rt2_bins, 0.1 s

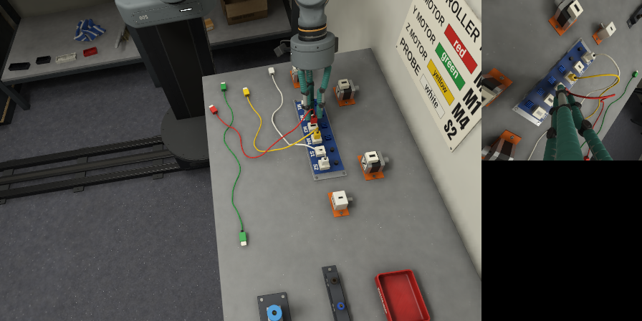R 541 406 61, 38 -1 -92, 92 1 38, 19. Camera 1068 222 774, -51 -3 -86, 13 99 -11

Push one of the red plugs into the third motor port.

0 128 128 126 128 128 128 241
